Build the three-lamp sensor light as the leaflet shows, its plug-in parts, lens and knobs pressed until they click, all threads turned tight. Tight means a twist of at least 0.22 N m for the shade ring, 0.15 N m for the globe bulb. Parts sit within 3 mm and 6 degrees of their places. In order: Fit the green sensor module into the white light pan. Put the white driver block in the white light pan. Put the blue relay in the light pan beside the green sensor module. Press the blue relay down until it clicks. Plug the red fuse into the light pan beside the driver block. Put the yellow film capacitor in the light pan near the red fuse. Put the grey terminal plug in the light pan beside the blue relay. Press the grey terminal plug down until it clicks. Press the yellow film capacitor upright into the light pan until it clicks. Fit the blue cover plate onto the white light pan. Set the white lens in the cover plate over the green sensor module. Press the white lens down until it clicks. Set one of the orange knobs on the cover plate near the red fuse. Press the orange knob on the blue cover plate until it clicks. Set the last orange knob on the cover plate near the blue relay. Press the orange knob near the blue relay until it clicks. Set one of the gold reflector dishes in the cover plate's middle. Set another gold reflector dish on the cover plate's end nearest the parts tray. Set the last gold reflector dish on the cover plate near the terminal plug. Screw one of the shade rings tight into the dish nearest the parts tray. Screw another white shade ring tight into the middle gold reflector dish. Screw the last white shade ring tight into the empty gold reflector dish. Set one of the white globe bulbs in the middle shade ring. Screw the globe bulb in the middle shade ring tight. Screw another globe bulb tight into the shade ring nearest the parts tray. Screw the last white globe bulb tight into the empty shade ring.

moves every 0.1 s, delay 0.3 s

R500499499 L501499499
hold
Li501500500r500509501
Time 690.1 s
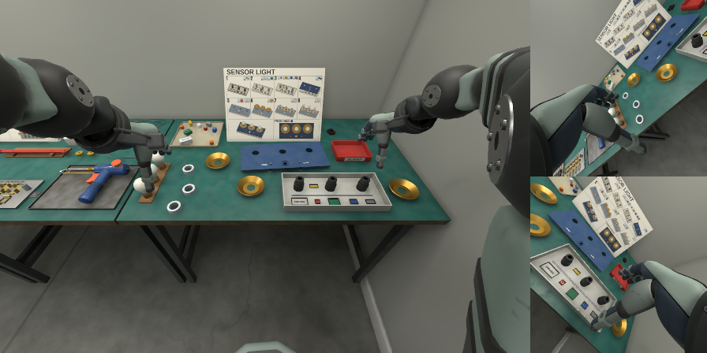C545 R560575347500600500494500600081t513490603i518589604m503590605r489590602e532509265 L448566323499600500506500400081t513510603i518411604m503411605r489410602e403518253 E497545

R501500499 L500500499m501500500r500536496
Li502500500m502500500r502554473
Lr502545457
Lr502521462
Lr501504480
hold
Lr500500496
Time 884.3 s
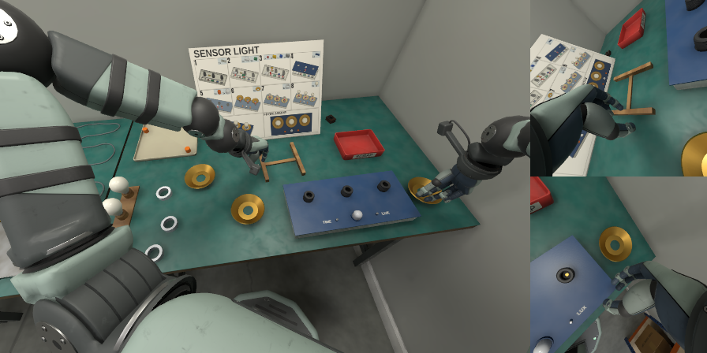C554 R597611318445583489581556513026t512520604i520559605m506558605r492534555e565520267 L490619350500600500441500419017t513481605i513440605m505463562r492466555e429523308 E522554

L451502523501490500500
L450502524500490500500
L450502524500490501500e479514494
L450502524500489501500
L450503523500489500500
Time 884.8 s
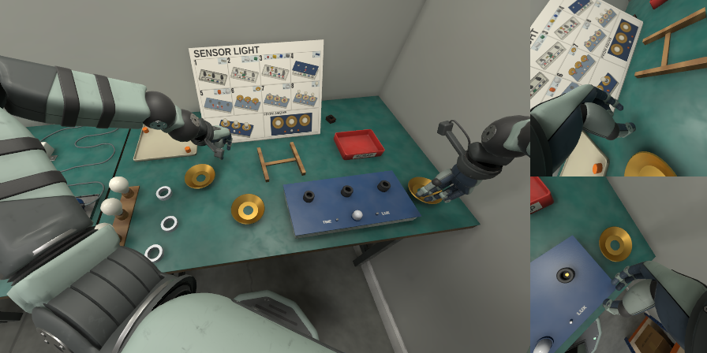C554 R597611318445583489581556513026t512520604i520559605m506558605r492534555e565520267 L464620363501600500458501409017t513481605i513440605m505463562r492466555e412529303 E522554

L451502523501490500500
L451502523501490501500
L451502523500490501500
L450502523500489501500
L451502523500489500500
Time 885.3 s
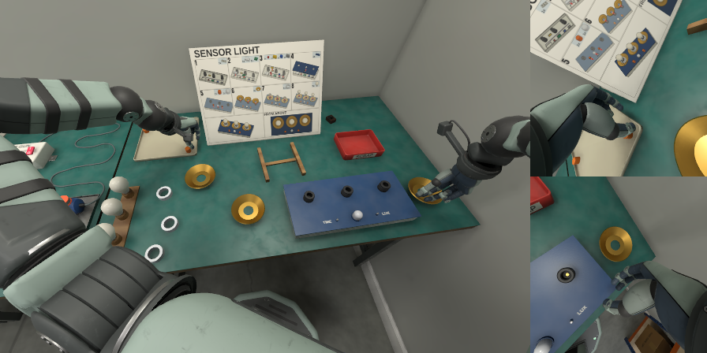C554 R597611318445583489582556513026t512520604i520559605m506558605r492534555e565520267 L438622376501600500476500403017t513481605i513440605m505463562r492466555e402536299 E522554

L451502523501490500500e499515509
L450502523501490501500e501516511
L450502523500490501500e504517515
L453501523500490500500
L455502521501490500500
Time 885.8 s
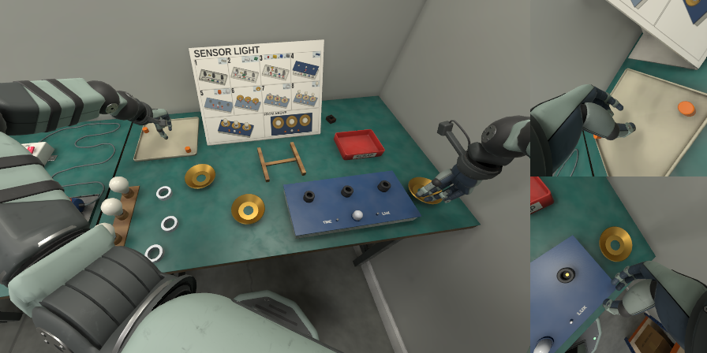C554 R597611318445583489582556513026t512520604i520559605m506558605r492534555e565520267 L411624389500600500495500400017t513481605i513440605m505463562r492466555e400542301 E522554

L463504517501491501500
L474505511501494501500
L487503505501496500500
L496500501
hold
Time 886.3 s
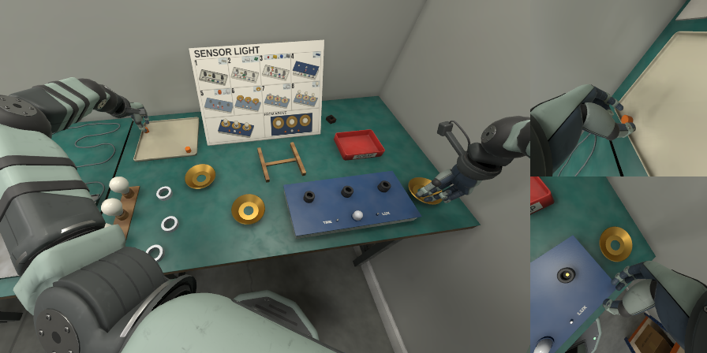C554 R598612317445583489582556513026t512520604i520559605m506558605r492534555e565520267 L388627400500600500512500401017t513481605i513440605m505463562r492466555e404551309 E522554

L501499498
hold
hold
L501499498
L502498497
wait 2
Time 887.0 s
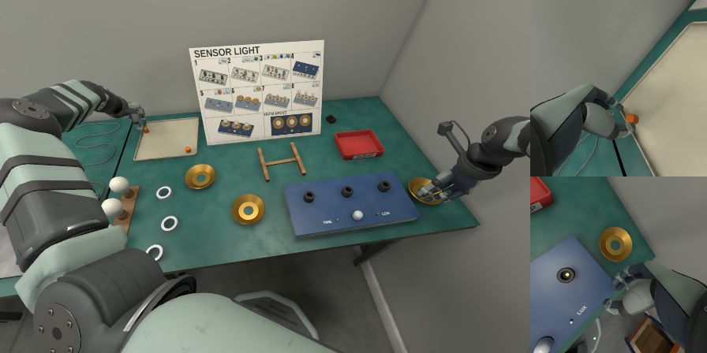C554 R598612317445583489582556513026t512520604i520559605m506558605r492534555e565520267 L386628401500600501514500401017t513481605i513440605m505463562r492466555e405554311 E522554

hold
L499507499
L499515500499500501500
L499512499
hold
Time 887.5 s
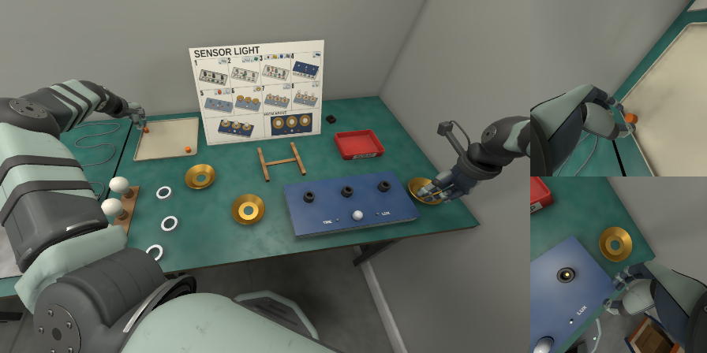C554 R598612318445583489582556513026t512520604i520559605m506558605r492534555e565520267 L386628401500600501514501401017t513481605i513440605m505463562r492466555e404553311 E522554

hold
hold
hold
Lt500497499i500501500
Lt500494499i500504500
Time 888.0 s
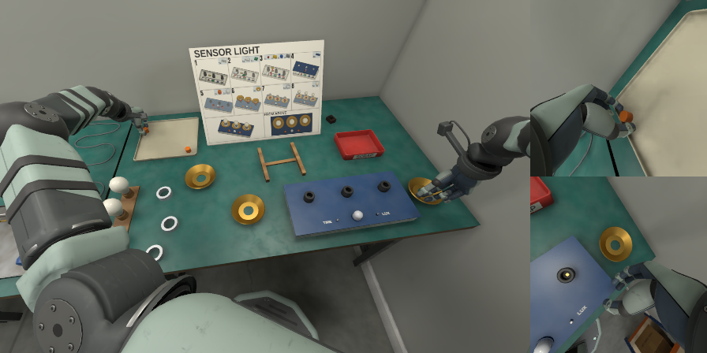C554 R598612317445583489582556513026t512520604i520559605m506558605r492534555e565520267 L386632401499600500514500401017t513481605i513440605m505463562r492466555e405556313 E522554

hold
Li500505500
Lt500497500i500505500
Li500505500
Lt499498500i500505500
Lt499500500i500502499
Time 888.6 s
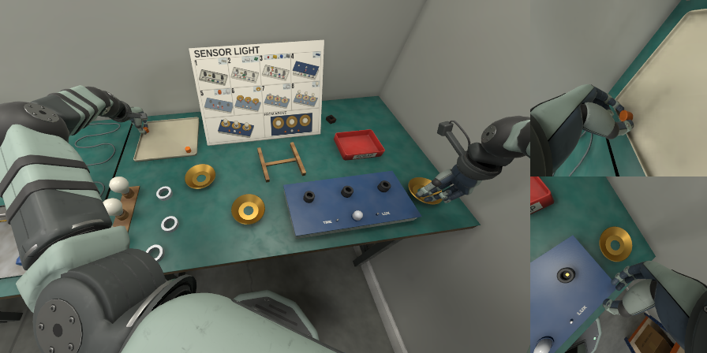C554 R598612317445583489582556513026t512520604i520559605m506558605r492534555e565520267 L386632401499600499514500401010t513476604i513444605m505463562r492466555e405556313 E522554

Lt500494499i501507498m500500499r500500499
Lt502488496i502511496m500500497r500500498
L501497498500501500500t502486496i502512496
L504486497500504500500t502486496i502513496m500500497r500500498
L510475493500507500500m500500497r500500498
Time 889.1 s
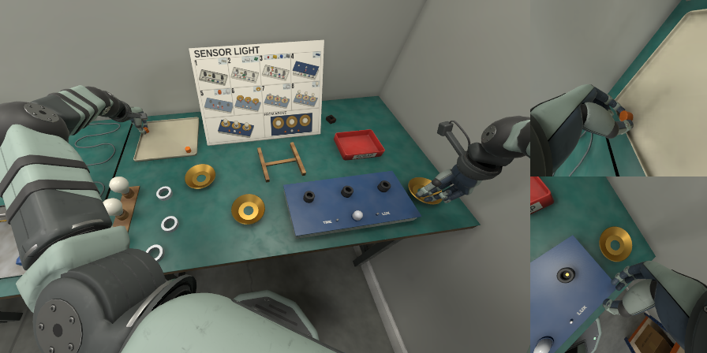C554 R598612317445583489582556513026t512520604i520559605m506558605r492534555e565520267 L386632401499600499514500401007t512475604i513448605m505463562r492466555e405556313 E522554

L525478484500512500500r500500498
L539488476500516500500m500500497r500500498
L546494472500517500500
L547495472500517500500m500500497r500500498
L547496471500517500500
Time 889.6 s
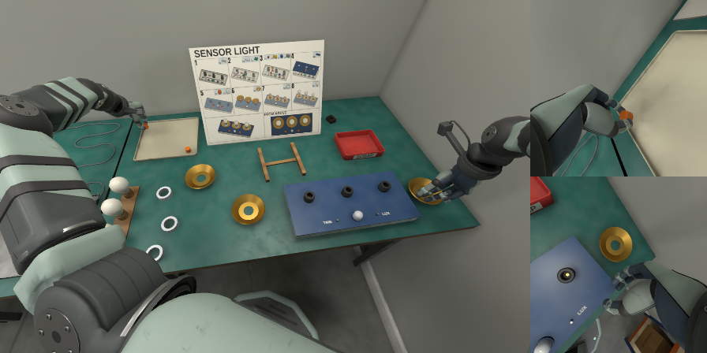C554 R598612317445583489582556513026t512520604i520559605m506558605r492534555e565520267 L391625398499600500504500400005t513474604i513448605m505463558r492466552e403550308 E522554

L547496471500517499500e494491486
L547496472500517499500m500499498r500499498e496493489
L547497472500517500500e499492493
L547496472500517500500e502491495
L547496472500517500500e503492497
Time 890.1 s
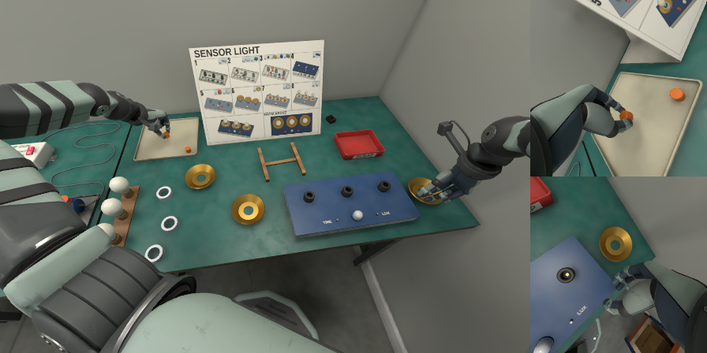C554 R598611318445583489582556513026t512520604i520559605m506558605r492534555e565520267 L415623384499600500472500404005t513474604i513449605m506463554r492466549e398541298 E522554

L547496471499517500500r499499499e505492500
L547495472499516500500e507492502
L547496472500516500500
L547497471500517499500
L547496472500517499500
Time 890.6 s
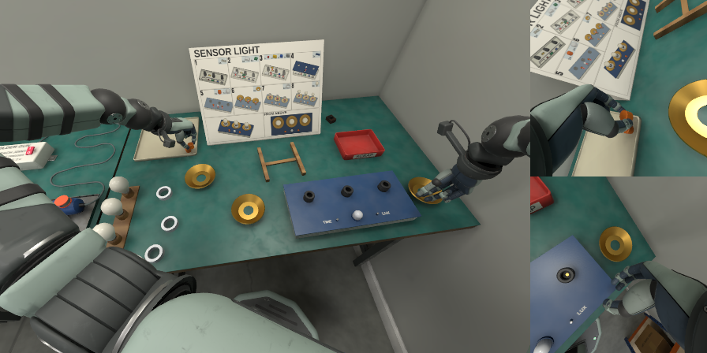C554 R597611318445583489582556513026t512520604i520559605m506558605r492534555e565520267 L440622370499600500444500417006t513474604i513449605m506462553r492464547e399537295 E522554

L547496472500517500500
L547496472500517500500
L548496471500517500500
L547496471500517500500
L547496471500517499500e524494515
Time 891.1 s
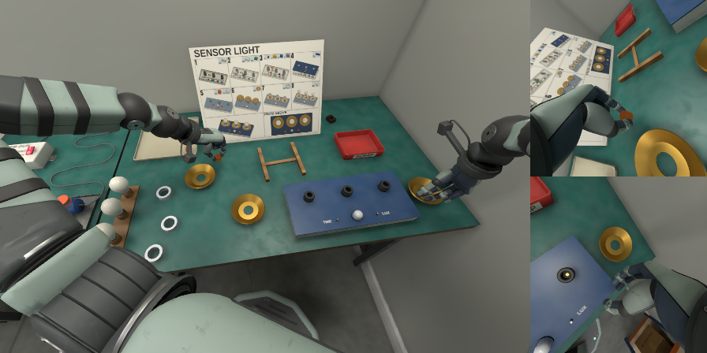C554 R597611318445583489582556513026t512520604i520559605m506558605r492534555e565520267 L464620356499600500422500437006t513474604i513449605m506462553r491464547e405532298 E522554

L547497472499517499500e527495516
L547497472500517500500e532494516
L547496472500517500500
L547496471500517499500
L547496471500517499500
